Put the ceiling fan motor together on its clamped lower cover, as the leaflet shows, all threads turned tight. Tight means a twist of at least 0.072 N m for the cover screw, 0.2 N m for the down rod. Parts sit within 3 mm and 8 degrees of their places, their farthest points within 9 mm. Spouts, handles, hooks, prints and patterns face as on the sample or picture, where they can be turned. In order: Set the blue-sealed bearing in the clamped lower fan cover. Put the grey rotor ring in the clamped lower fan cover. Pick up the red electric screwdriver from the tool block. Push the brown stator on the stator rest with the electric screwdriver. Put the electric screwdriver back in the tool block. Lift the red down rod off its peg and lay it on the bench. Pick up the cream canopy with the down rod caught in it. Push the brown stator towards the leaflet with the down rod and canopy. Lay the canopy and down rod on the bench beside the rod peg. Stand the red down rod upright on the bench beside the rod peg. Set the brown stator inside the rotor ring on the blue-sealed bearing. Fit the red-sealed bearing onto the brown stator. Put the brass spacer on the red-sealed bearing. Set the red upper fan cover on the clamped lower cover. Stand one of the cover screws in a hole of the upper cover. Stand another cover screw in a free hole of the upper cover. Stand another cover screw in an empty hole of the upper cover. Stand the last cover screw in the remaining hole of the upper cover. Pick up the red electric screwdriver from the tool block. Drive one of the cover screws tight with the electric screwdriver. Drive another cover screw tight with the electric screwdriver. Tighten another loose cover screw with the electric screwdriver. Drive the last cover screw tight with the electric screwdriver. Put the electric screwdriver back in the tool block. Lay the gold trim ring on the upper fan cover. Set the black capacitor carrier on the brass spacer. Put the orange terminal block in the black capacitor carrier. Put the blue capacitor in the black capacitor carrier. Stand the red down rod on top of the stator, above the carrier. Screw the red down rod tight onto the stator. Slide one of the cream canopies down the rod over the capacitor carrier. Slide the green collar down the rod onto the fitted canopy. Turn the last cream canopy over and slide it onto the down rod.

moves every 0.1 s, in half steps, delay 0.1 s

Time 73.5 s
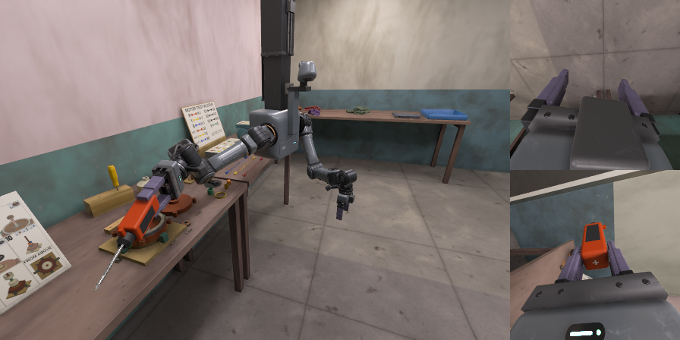C522 R433569369478522405498403477045e436601495 L610678518500600500440500420094e592649602

R500498500e507522483 L498536499e501540498
Re507522483 L501534498e503540499
Re509520484 L501532498e503540497
Re509518484 L501528498e503534499
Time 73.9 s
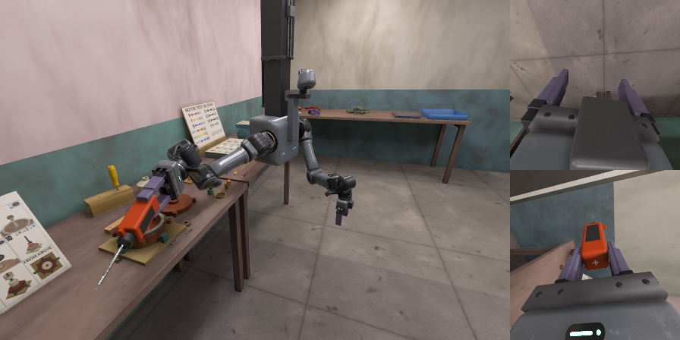C522 R433569369478522405498403478045e438606492 L610686518500600500440500420094e593658601

Re508514488 L500526500e500528500
Re505510491 L500524500e500524500
R500500500e504510493 L498522499e500520500
Re504510493 L498518499e500518500
